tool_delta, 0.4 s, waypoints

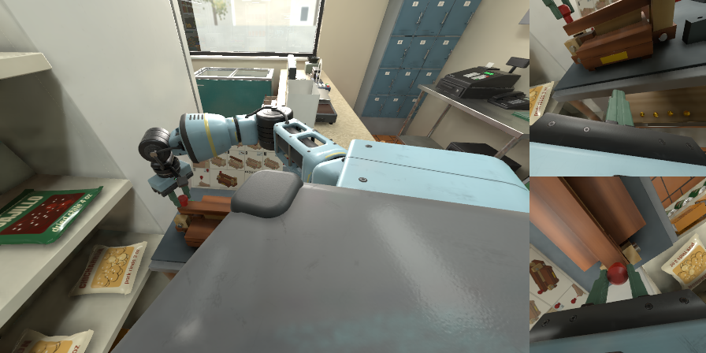R -276 447 394, 0 100 0, -49 0 -87, 32. L -160 571 162, -13 37 92, 86 50 -8, 0. Base. Head -62 41. Camera 1421, 0 66 75, 100 0 0

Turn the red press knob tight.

R500500500500500571468 B500500500
